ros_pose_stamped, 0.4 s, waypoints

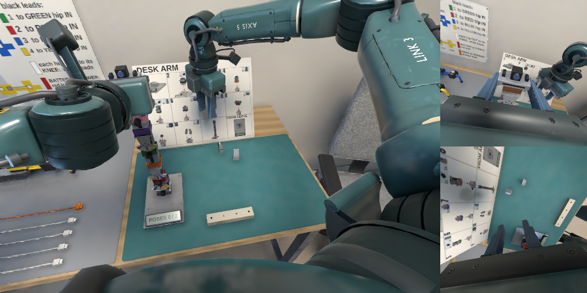R 542 -251 220, 1 -1 -100, -99 -17 -1, 36. L 489 -63 374, 91 -32 -26, -32 -95 3, 57. Base. Head -30 45. Camera 100 -40 559, 61 -35 -71, -50 -87 0
right_pose: {position: {x: 0.5416, y: -0.2507, z: 0.2195}, orientation: {x: 0.765, y: -0.644, z: 0.005, w: 0.001}}
right_gripper: {position: 0.0359}
left_pose: {position: {x: 0.4893, y: -0.0626, z: 0.3737}, orientation: {x: 0.785, y: -0.121, z: 0.597, w: 0.110}}
left_gripper: {position: 0.0572}
base: {forward: 0.0000, left: 0.0000, turn_left: 0.000}
head: {pan: -0.523, tilt: 0.786}

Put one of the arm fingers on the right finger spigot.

right_pose: {position: {x: 0.5533, y: -0.2994, z: 0.1209}, orientation: {x: 0.668, y: -0.744, z: 0.011, w: -0.002}}
left_pose: {position: {x: 0.4886, y: -0.0625, z: 0.3739}, orientation: {x: 0.786, y: -0.121, z: 0.597, w: 0.109}}
left_gripper: {position: 0.0472}
base: {forward: -0.0001, left: -0.0001, turn_left: 0.000}
head: {pan: -0.520, tilt: 0.786}
